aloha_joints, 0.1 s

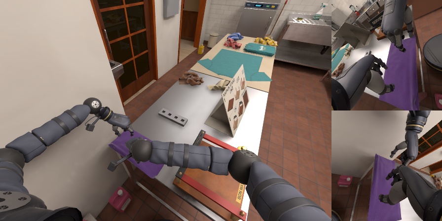R joints 57 -7 -93 89 28 -67 55, 383 233 99, 0 0 -100, 67 74 0, 33, tips 15 14 125, 15 79 125, 6 44 74, -10 40 66, -22 39 59. L joints 27 58 -35 88 97 -69 -69, 481 329 100, 0 -1 -100, -24 97 -1, 33, tips 15 -14 124, 15 -80 125, 6 -44 74, -10 -41 66, -21 -39 60. Torso joints 801. Base. Head 14 45. Camera 129 20 696, 69 17 -71, 24 -97 0
[0.474, 1.018, -0.604, 1.530, 1.692, -1.211, -1.196, 0.35, 0.015, -0.014, 0.124, 0.015, -0.080, 0.125, 0.006, -0.044, 0.074, -0.010, -0.041, 0.066, -0.021, -0.039, 0.060, 0.994, -0.123, -1.628, 1.547, 0.480, -1.169, 0.960, 0.34, 0.015, 0.014, 0.125, 0.015, 0.079, 0.125, 0.006, 0.044, 0.074, -0.010, 0.040, 0.066, -0.022, 0.039, 0.059, 0.801, 0.000, 0.000, 0.000, 0.245, 0.784]

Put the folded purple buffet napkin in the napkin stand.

[0.554, 0.933, -0.654, 1.472, 1.663, -1.300, -1.286, 0.34, 0.015, -0.014, 0.124, 0.015, -0.080, 0.125, 0.006, -0.043, 0.074, -0.010, -0.040, 0.066, -0.021, -0.040, 0.059, 0.981, -0.139, -1.600, 1.475, 0.539, -1.091, 0.802, 0.34, 0.015, 0.014, 0.125, 0.015, 0.079, 0.125, 0.006, 0.043, 0.075, -0.010, 0.040, 0.066, -0.021, 0.039, 0.060, 0.801, 0.000, 0.000, 0.000, 0.245, 0.784]
